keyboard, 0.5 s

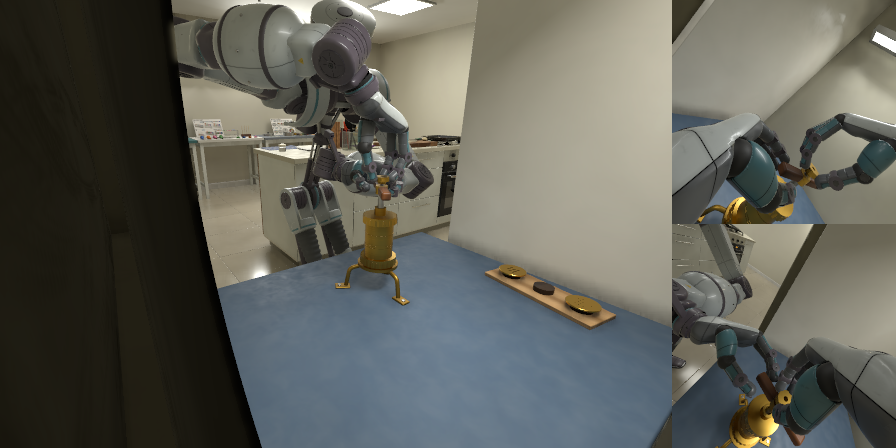R 98 127 701, 0 100 0, 86 0 52, 20, tips 22 36 153, 33 74 154, 9 78 155. L 97 166 754, 1 17 -98, -100 0 -1, 32, tips 21 -32 153, 30 -84 154, 6 -84 154. Base. Camera 398, 0 33 95, 100 -1 0

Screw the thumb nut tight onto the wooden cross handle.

R> d1 e18 x15 thumb -1 0 0 L> s1 x6 thumb 0 -5 -1 index 0 4 -1 middle 0 1 -1
